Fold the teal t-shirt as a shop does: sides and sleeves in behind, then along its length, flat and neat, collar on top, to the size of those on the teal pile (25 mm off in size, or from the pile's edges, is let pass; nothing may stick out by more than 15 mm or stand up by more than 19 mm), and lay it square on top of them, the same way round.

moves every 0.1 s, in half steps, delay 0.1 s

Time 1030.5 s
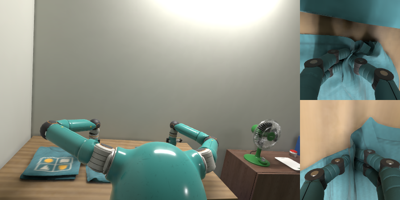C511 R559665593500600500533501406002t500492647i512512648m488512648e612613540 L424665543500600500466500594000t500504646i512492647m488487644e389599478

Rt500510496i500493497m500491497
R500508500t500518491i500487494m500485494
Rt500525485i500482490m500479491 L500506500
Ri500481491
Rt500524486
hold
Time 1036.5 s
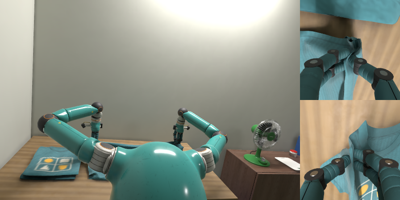C511 R566634588496599513531513406000t500493646i512510647m488511647e621601534 L426634542497599513469487594000t500503646i512491648m488488643e388589473

R511456490510502503500 L503456499510502503500
R508454491510502503500e517476487 L504454500510502503500
R508454491510502503500 L505454503510502503500
R510454492510502503500 L505454503511502504500
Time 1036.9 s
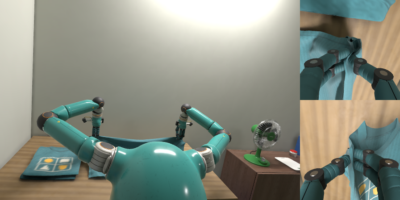C511 R567624586494598520529521407000t500493646i512510647m488511647e625597531 L427624542494598520471479593000t500503646i512492648m488488643e388586471

R509452493511502504500 L505454503511502504500
R508450495511502504500 L502450504511502504500
R508450495511502504500 L501450505511502504500
R508450495514502504500 L502448508514502504500
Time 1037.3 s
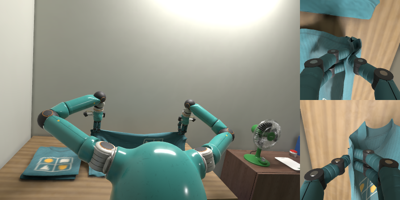C511 R569614585492595529527530408000t500493646i512510647m488511647e628593528 L428614543492595529473470592000t500503646i512492648m488488643e389583471

R506450497514502504500 L504450509514502504500e505482496
R505448499514502504500 L504448509514502504500
R507448500516502505500 L504448509516502505500
R507446500516502505500 L503448511516502505500
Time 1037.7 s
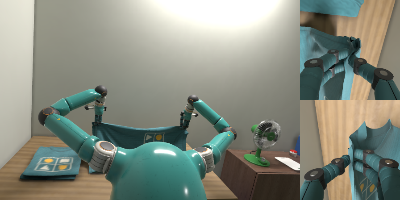C511 R571602584490591539524540412000t500493646i512510647m488511647e629590526 L428602545490592539475460588000t500503646i512492648m488488643e390580470

R505448499516502505500e508480486 L501448510516502505500
R504448500516502505500 L500448512516504505500
R506448501516502505500 L502448513516502505500
R505450503516502505500 L502450513516502505500
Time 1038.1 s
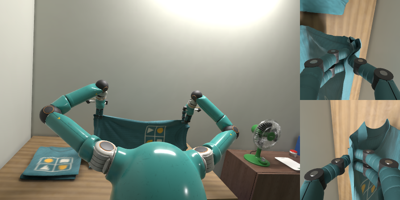C511 R572589585487585551521553418000t500493646i512510647m488511647e631585523 L429589548487585551479447582000t500503646i512492648m488488643e392577471

R505450503516502505500 L502450513516502505500
R503448502514502504500 L501450514516502505500
R502450504515504502500 L501450514516502505500
R502452504515502502500 L500452512514502504500
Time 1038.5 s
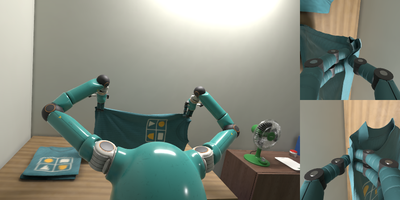C511 R573578586486578561518562424000t500493646i512510647m488511647e630583523 L429578551485578561482438576000t500503646i512492648m488488643e393574473

R502452504514502504500 L500452512514502504500
R501454505514502504500 L500454512514502504500
R500456507514502504500 L499456513512502503500e508486502
R500456507512500503500 L498456515513500501500e510484503
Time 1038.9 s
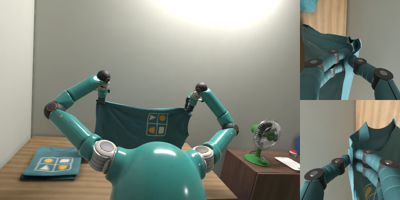C511 R573569587485572568516570430000t500493646i512510647m488511647e629581523 L429569553485572568484431570000t500503646i512492648m488488643e394573474

R500458507512500503500 L498456515512500503500
R499458509512502503500 L499458513512502503500
R500460512511502504500 L501460514512502503500
R501462510510502503500 L498462515511500502500
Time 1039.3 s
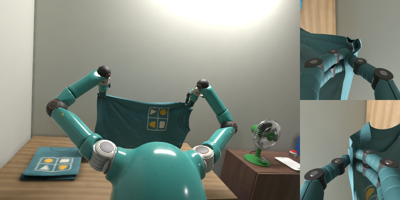C511 R573559589484565574514576436000t500493646i512510647m488510647e627579524 L429559557484565574486424564000t500503646i512492648m488488643e396570475

R501464510511502502500 L498464515510500503500
R498464511511500502500 L498466515510502503500
R498468511509500501500 L498466515511502502500
R498468511508502502500e495486497 L498468515509500501500
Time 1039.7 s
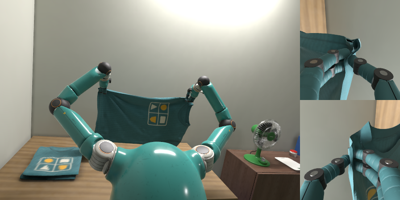C511 R573551591483560579512580442000t500493646i512510647m488510647e624577525 L428551560484560579488420558000t500503646i512492648m488488643e398568477

R498472511508500502500e494488499 L497472512508500502500
R499472509508500502500 L498474511508500502500
R498476508508500502500 L498474511506500501500
R499478506506502501500 L498478511506500501500
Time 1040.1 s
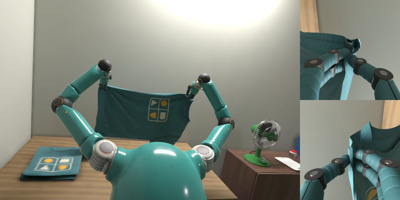C511 R573545593483555582511584446000t500493646i512510647m488510647e622574525 L428545563483555582489416554000t500503646i512492648m488488643e400567479

R500488504504502500500 L499488506
hold
hold
hold
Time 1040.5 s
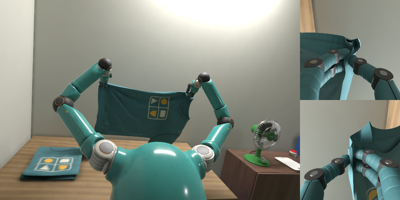C511 R573543594484553583510585448000t500493646i512510647m488510647e621573526 L428543564483553583489415552000t500503646i512492648m488488643e401566480

hold
hold
hold
hold
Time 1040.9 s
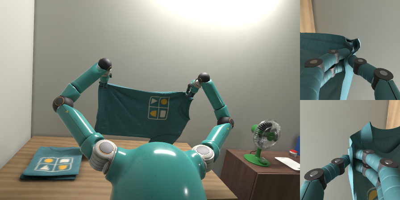C511 R573543594483553583510585448000t500493646i512510647m488510647e621573526 L428543564483553583489415552000t500503646i512492648m488488643e401566479

hold
hold
hold
hold
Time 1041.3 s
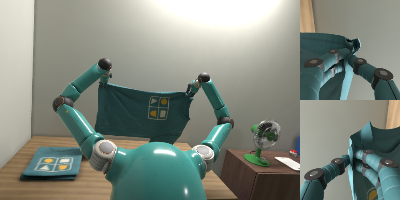C511 R573543594483553583510585448000t500493646i512510647m488510647e621573526 L428543564483553583489415552000t500503646i512492648m488488643e401566479

hold
hold
hold
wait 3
R502508492498498499500 L502510492497500501500
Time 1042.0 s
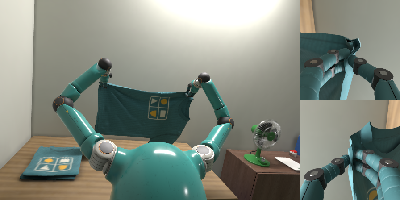C511 R573543594483553583510585448000t500493646i512510647m488510647e621573526 L428543564483553583489415552000t500503646i512492648m488488643e401566479

R505518484494498499500 L503518483496500500500
R508522479494500499500 L504522477496500500500
R505524475494500499500 L504526477494500499500
R505526475494500499500 L505528475492500498500
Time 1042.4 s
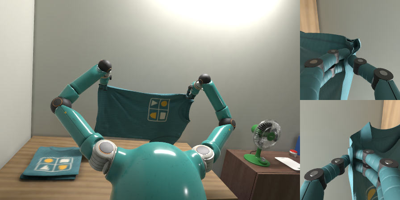C511 R574547591483556581511583445000t500493646i512510647m488510647e624575525 L428547561483556581489417554000t500503646i512492648m488488643e400567478

R506530474492500498500 L506528474492500498500
R507532472491500499500 L506530471492500498500e487504479
R507534469491500499500 L505534468491500499500
R508536467490500497500 L506536466489500498500
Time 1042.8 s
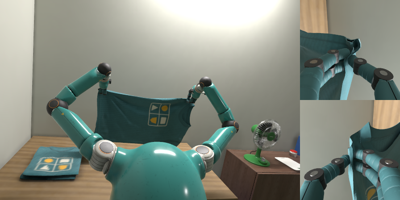C511 R575554585484560578512580441000t500493646i512510647m488510647e628577522 L430554555484560578488420559000t500503646i512492648m488488643e397568474

R509536466489500496500 L508536467488500497500
R509536466488500497500 L507538465488500497500
R508538463489500498500 L508538463490500497500
R508538463488500497500 L509538461489500496500
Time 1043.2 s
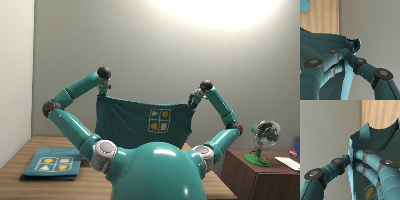C511 R576562577485567573514575435000t500493646i512510647m488510647e632578518 L431562547485567573487425565000t500503646i512492648m488488643e394570470

R509538461488500497500 L507540460488500497500
R509540461488500497500 L506540462487500499500
R509540461486500496500 L509538461486500496500
R509540461485500498500 L509540461486500496500
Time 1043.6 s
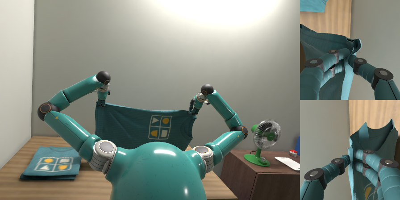C511 R578571568486573567515568429000t500493646i512510647m488510647e637580513 L433571538486573567486432572000t500503646i512492648m488488643e392572466

R509540461485500498500 L507540460486500496500
R510540459486500496500 L507540460486500496500
R509540461486498496500 L509538461486500496500
R508538463488498497500 L509538461486500496500
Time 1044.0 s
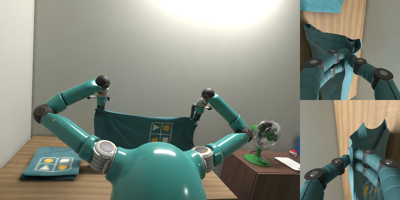C511 R580581558488581558517559421000t500493646i512510647m488511647e643581505 L435581528488580558484441579000t500503646i512491648m488488643e389574461

R508538463488500497500 L508538463488500497500
R508538463486500496500 L507538465488500497500
R509536466488500497500 L507536465486500496500
R508534467488500497500 L506534466488500497500
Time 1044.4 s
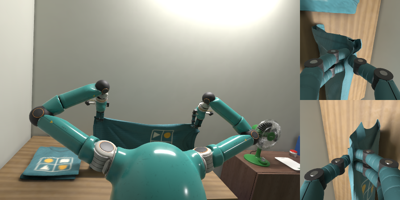C511 R582589551489585551518552417000t500493646i512510647m488511647e646581500 L437589521489585552483447583000t500503646i512491648m488488643e388576457

R508534467488500497500 L508532467488500497500
R507532469488500497500 L506532471488500497500
R507530472488500497500 L505530473489500498500
R505526475489500498500 L506528474489500498500
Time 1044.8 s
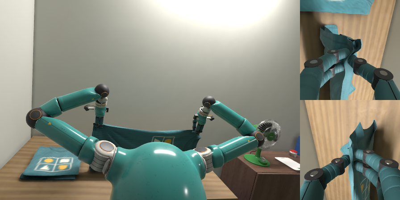C511 R583596544491590544518545412000t500493646i512510647m488511647e648580492 L438596514491589544482455588000t500503646i512491648m488488643e387577453

R506524478491500499500 L505524475490500497500
R506522478491500499500 L503522479492500498500
R504520481492500498500 L504518481494500499500
R503512490 L502510489496500500500
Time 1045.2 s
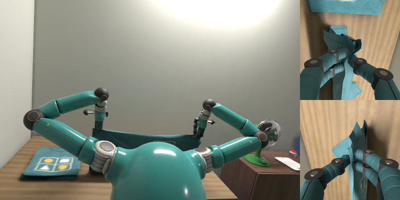C511 R584602538492593537519538409000t500493646i512510647m488511647e650578486 L439602508492592538481461590000t500503646i512491648m488488643e386578450

Lm500506498
L500500500
hold
hold
